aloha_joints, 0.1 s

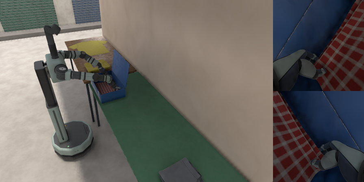R joints 78 17 62 56 30 13 -56, 624 -136 31, -8 -2 -100, 99 14 -8, 14, tips 12 26 104, 18 52 105, 3 52 105, -11 52 102. L joints 79 15 56 57 29 11 -51, 623 133 29, -8 2 -100, -99 14 8, 13, tips 12 -26 105, 18 -52 105, 3 -52 105, -10 -52 102. Torso joints 843. Base. Camera 40 -1771 1330, 37 71 -59, 89 -45 2
[1.383, 0.267, 0.982, 0.989, 0.501, 0.199, -0.886, 0.16, 0.012, -0.026, 0.105, 0.018, -0.052, 0.105, 0.003, -0.052, 0.105, -0.010, -0.052, 0.102, 1.353, 0.299, 1.076, 0.984, 0.528, 0.221, -0.969, 0.17, 0.012, 0.026, 0.104, 0.018, 0.052, 0.105, 0.003, 0.052, 0.105, -0.011, 0.052, 0.102, 0.843, 0.000, 0.000, 0.000]

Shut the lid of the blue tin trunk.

[1.406, 0.284, 0.982, 1.031, 0.502, 0.224, -0.878, 0.23, 0.012, -0.022, 0.105, 0.018, -0.056, 0.105, 0.003, -0.056, 0.105, -0.010, -0.057, 0.102, 1.373, 0.317, 1.076, 1.026, 0.528, 0.245, -0.961, 0.26, 0.012, 0.021, 0.104, 0.018, 0.057, 0.105, 0.003, 0.057, 0.105, -0.011, 0.057, 0.102, 0.844, 0.000, 0.000, 0.000]
